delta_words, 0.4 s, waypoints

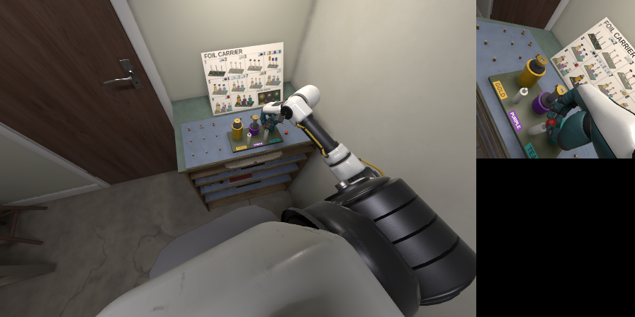R 133 548 505, 0 100 2, -71 -1 71, 8, tips 14 34 123, 24 57 125, 6 57 126, -11 43 56, -22 41 51. Base. Camera 672, 0 86 52, 100 0 0

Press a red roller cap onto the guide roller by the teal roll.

R right 2 down 8 near 2 tipaway 3 close 8t501510497i499495498m500495498r500500500l501499501 B500500500
